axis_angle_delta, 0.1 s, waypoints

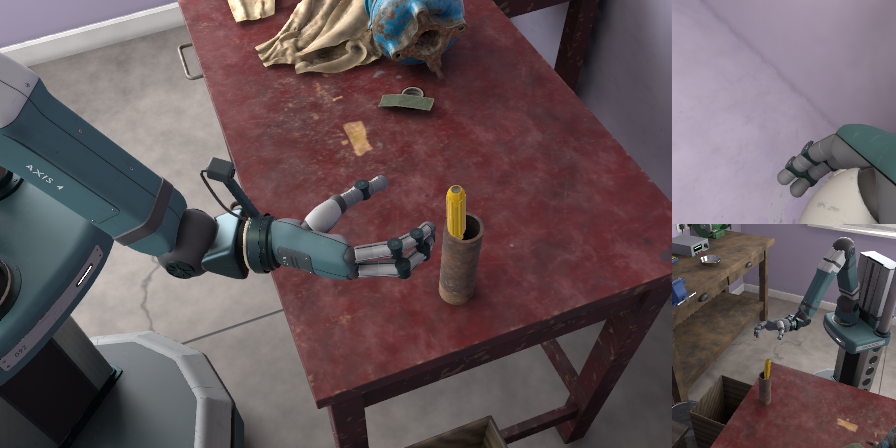R 595 225 267, 55 83 5, 83 -55 6, 72, tips 15 3 124, 21 90 125, 4 90 125. Camera 766 -182 813, -32 52 -79, 90 44 -8

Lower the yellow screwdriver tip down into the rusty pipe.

done
